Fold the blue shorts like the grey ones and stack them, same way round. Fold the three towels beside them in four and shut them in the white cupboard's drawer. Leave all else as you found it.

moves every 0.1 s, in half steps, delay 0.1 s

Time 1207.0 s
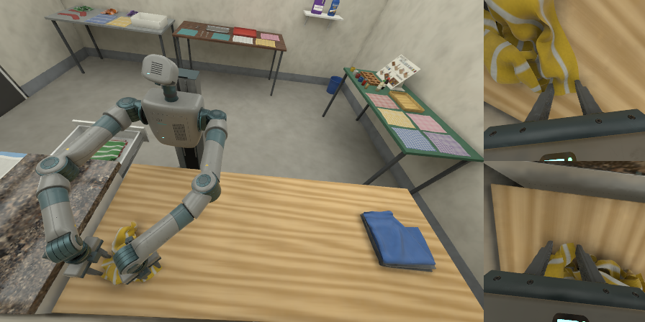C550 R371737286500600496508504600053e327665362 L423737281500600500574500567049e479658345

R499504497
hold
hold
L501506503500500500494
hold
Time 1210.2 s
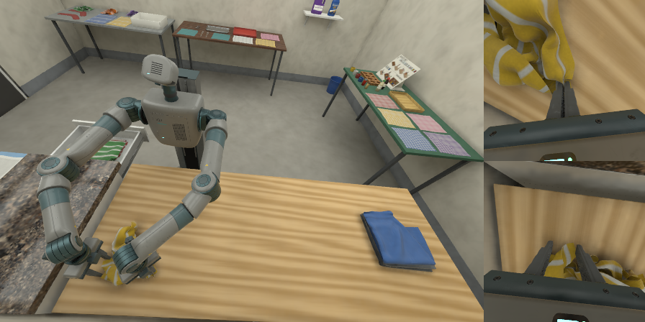C550 R371737285499600496507504600053e328665362 L423737281500600500575500566003e479658345

L502438501502506501500
L503428497502516501500
L506426489500526500500e479466501
L506428481500534500500
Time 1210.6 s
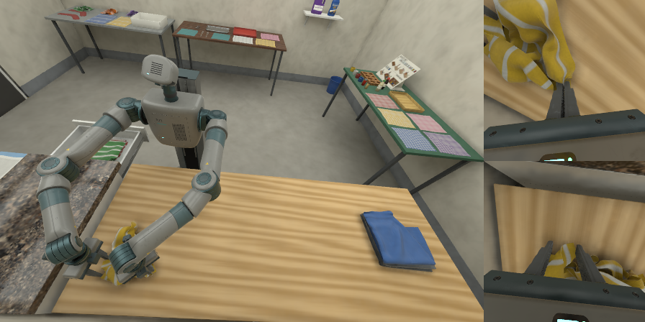C550 R371737285499600496507504600053e328665362 L423729281500600501577499564003e479654345

L510430476500540500500
L511438472497540501500
L511442472494540500500
L511448472487540500500
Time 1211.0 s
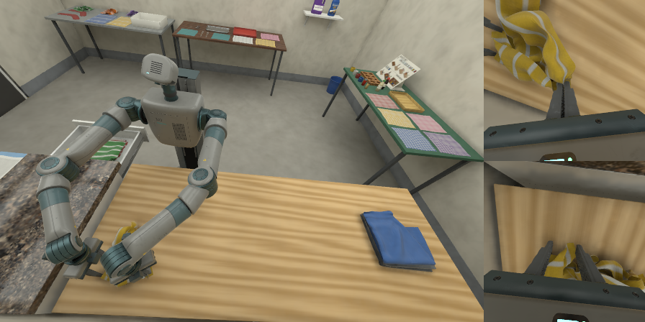C550 R371737285499600496507504600053e328665362 L425719277500600501588500548003e476649346

L511452474484540499500
L511462478484536499500
L511468480484532499500
L507476485487526500500
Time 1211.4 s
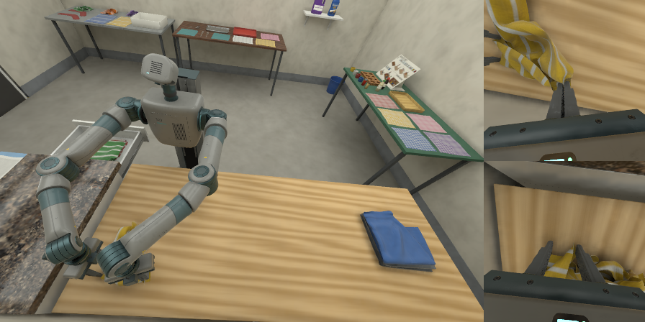C550 R371737285499600496507504600053e328665362 L426711273500600493596502528003e477645346

L506482487489520501500
hold
hold
hold
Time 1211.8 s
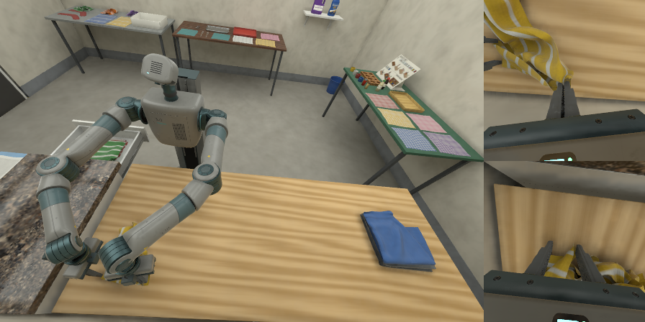C550 R371737285499600496507504600053e328665362 L427708270499599487599503516003e481644346

L501498503
hold
hold
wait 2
R499504502500500500492
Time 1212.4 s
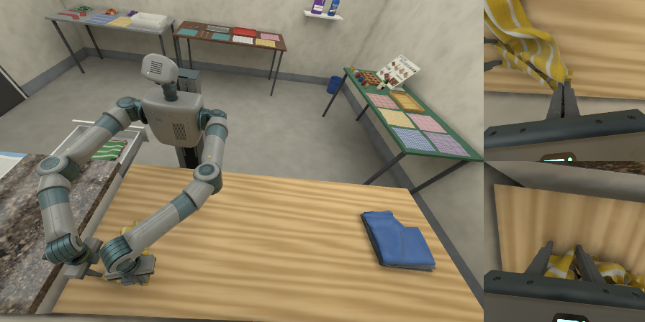C550 R371737285499600496507504600053e328665362 L427708270498599487599504515003e481644346

R498504506
R499502510497500501491
R498502514
R499502516497502501491
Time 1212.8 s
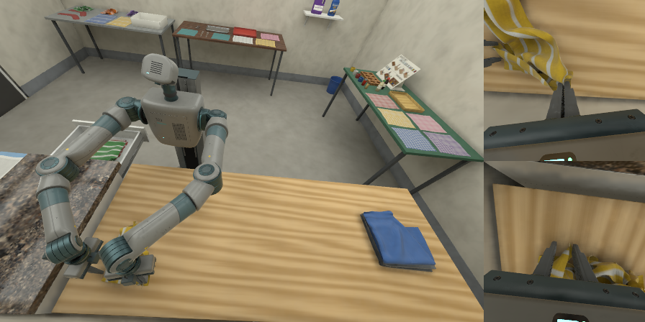C550 R371737286499600496507505600036e328665362 L427708270498599487599504515003e481644346

R499502516
R499502516500500500491
R499502516
R499502516500500500491
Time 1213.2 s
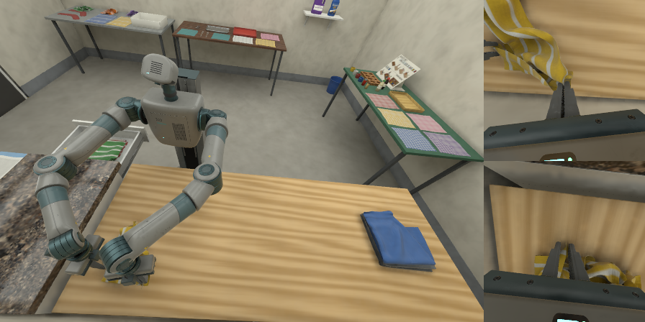C550 R371737288499600495508505600018e325665363 L427708270498599487599504515003e481644346

R499502516
R501502517500500500495
R500502519
R501502517
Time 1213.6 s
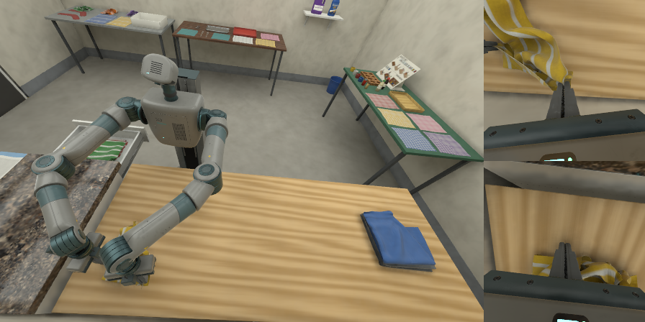C550 R371737290499600495508505600002e323665364 L427708270498599487599504515003e481644346

hold
hold
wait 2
R499486502 L501494504498502499500
R501466498 L499486508496504499500e501490503
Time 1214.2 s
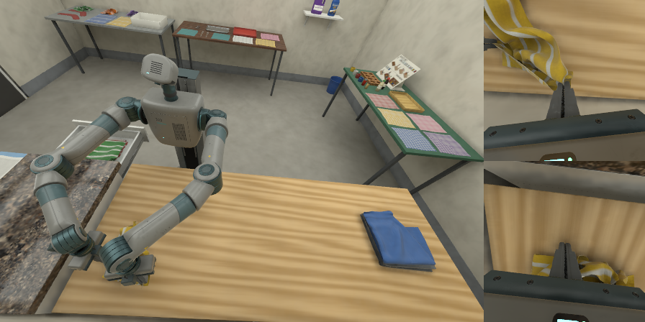C550 R371737292499600495507505600002e321665364 L427708270498599487599504515003e481644346

R502436494 L498476512494508500500e513482504
R502412494 L498466518492510499500
R503400497502502501500 L500460525492512499500
R502394501503502503500 L501456528492512499500
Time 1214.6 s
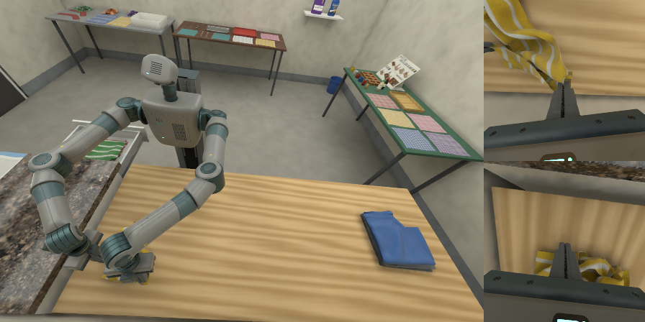C550 R371730291499600495507505600002e322661364 L427705271498599484599503512003e484641347

R503394505 L505450531490514499500
R501392511503502505500 L506446533490514499500
R501392517504502506500 L508442539488514498500
R500390521 L510438541488514498500
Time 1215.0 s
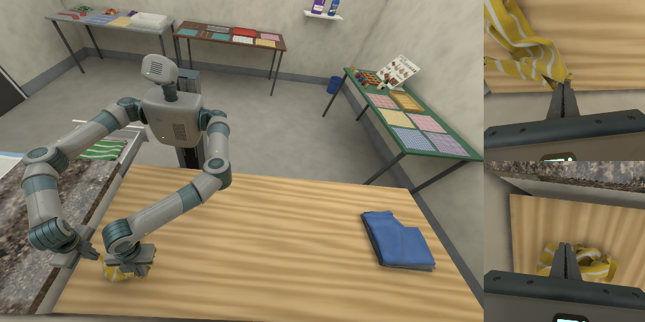C550 R371714291498600496508504600002e324652363 L427698275498598479600503505003e491636348

R500392525505502504500 L513438544488514498500e544458519
R501392528505504504500 L512436546488514498500
R501396530504504506500 L511434550489516496500
R502398532e519436506 L512432552489514496500
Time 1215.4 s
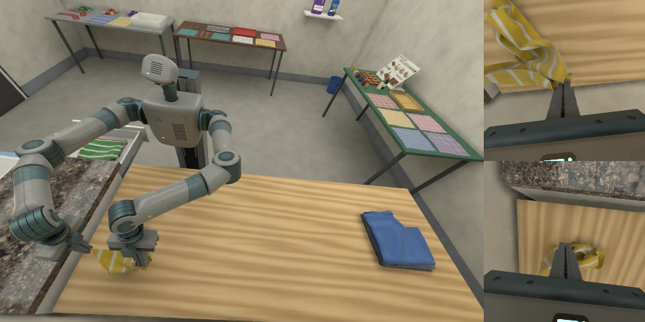C550 R371697294496600499510502600002e326643364 L429689282497596472600502497003e499629352

R502402532503502505500e519420513 L512432554488512498500
R503404535503502503500e519410519 L512432554488510498500
R505406537503502503500e518412523 L509432556487506500500
R505408542503500503500e517414526 L511430558485504501500
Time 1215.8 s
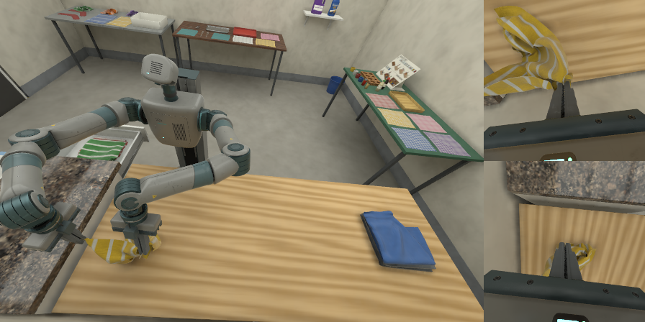C550 R372681299493600500511500599002e327631366 L430678290496594466600500490003e507622356

R504410546e512420529 L510430560485502501500
R505410550501500504500e512418533 L511428563485502501500
R507412557e507422536 L510426566485500501500
R507414561e505420542 L511426569485500501500
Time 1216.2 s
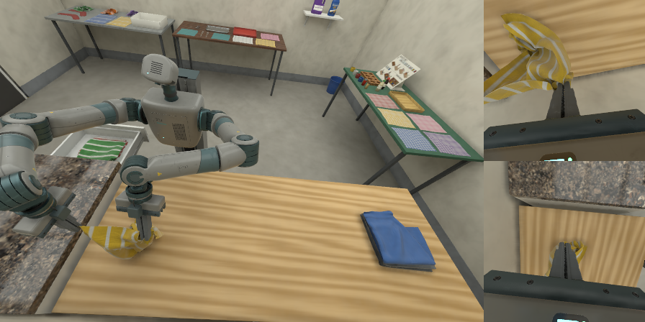C550 R372669304491600502511499599002e328617371 L432669297495591459599500489003e513615361

R508416566501500503500e503428541 L511424571483500501500
R509418568501500503500e507428544 L510424573483500501500
R510420573501500504500e506428546 L509424575485500501500
R511422577e505432548 L511422577485500501500
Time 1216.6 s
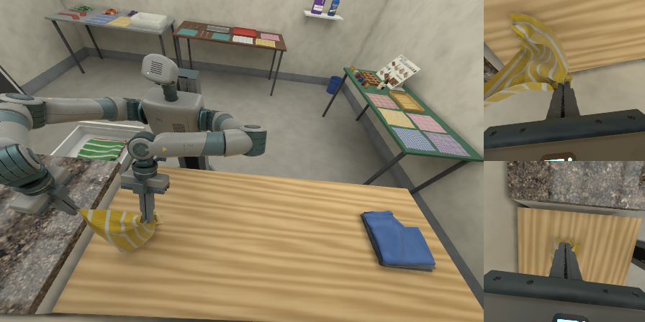C550 R374654314490599501511500599002e328604379 L434656309494586449599500489003e519608367

R511422582501500503500e505428554 L512420580485500501500
R513424584501500503500e505434556 L511420582485500501500
R511430582e504442552 L511426577485500501500
R511440575501500503500e507448549 L509432570487500502500
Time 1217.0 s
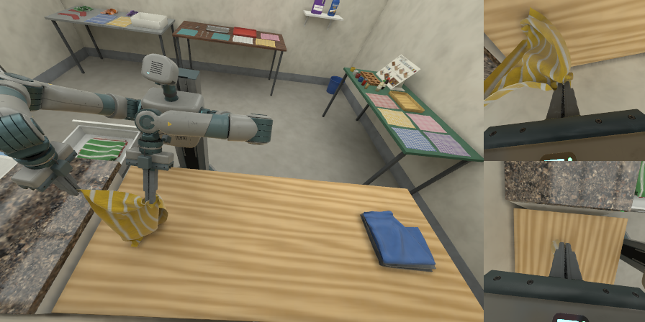C550 R376642326488599501511500599002e328592388 L436644321493581442599500489003e523600374

R507454561e510452545 L507446557489500501500
R506466546501500503500 L505458544
R503478530 L503474528496500501500
L501486515
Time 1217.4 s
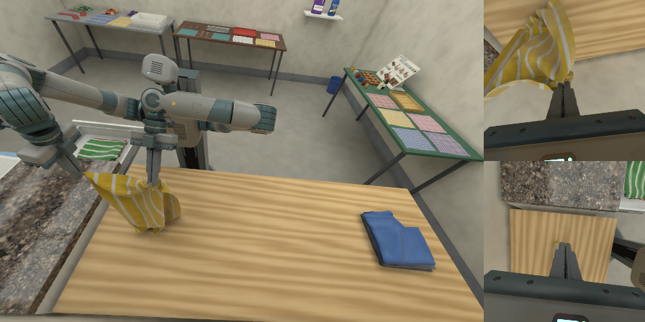C550 R377634337486599502511500599002e329584396 L437634331493577437599500489003e525595380

hold
hold
hold
hold
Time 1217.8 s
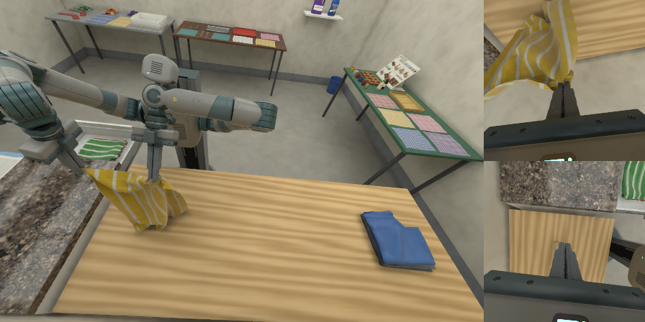C550 R377632338486599502511500599002e329583398 L437633332493577436599500489003e526594381

hold
L498498506
R499498504
hold
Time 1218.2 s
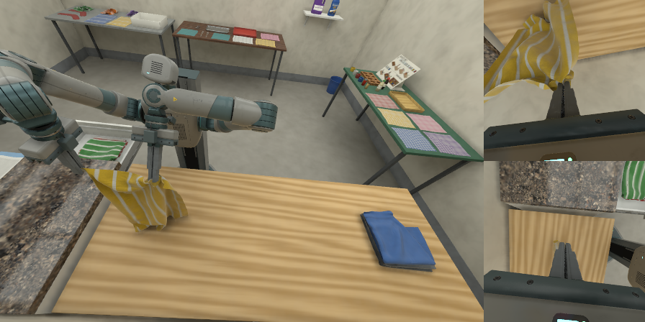C550 R377632338486599502511500599002e329583398 L437633332493577436599500489003e526594381

hold
hold
hold
hold
B496501500
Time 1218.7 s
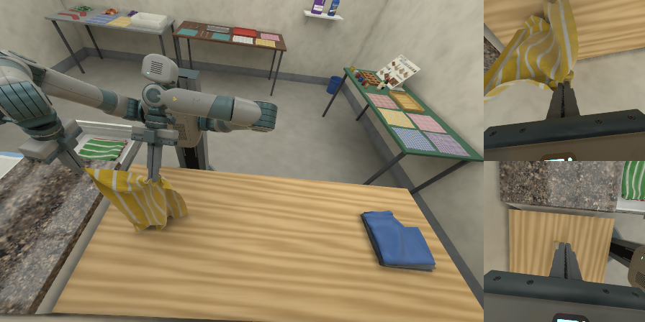C550 R377632338486599502511500599002e329582398 L437633333493577436599500489003e525594381

B488503500
B478506500
B469509500
B461512500
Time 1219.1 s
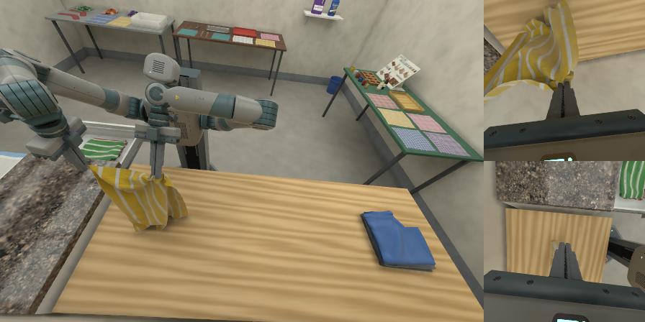C550 R379633344486599502511499599002e331582402 L439633338493577436599500489003e527594386

L503496505 B453514500
B447515500
B441516500
B437518500
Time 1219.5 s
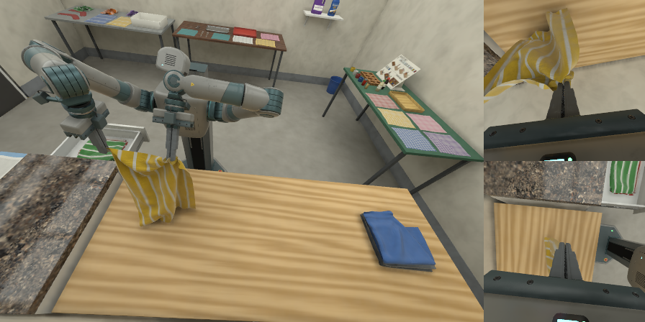C550 R388632364486599502511500599002e338582421 L447633358493577436599500489003e534594404

B434519500
B433520500
B432520501
R500500500 B433519501
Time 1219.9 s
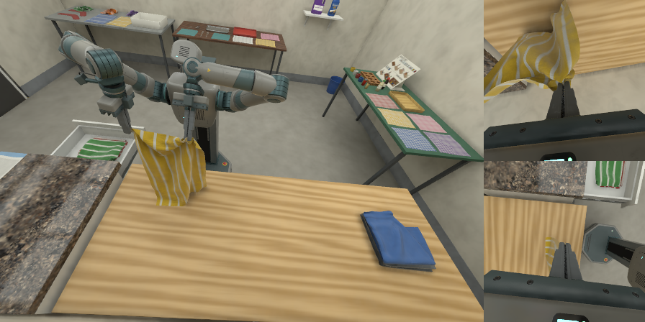C550 R398632392486599502511500599002e348582447 L458632386493576436599500489003e545594431

B435518500
B438518500
B443517500
B449515500
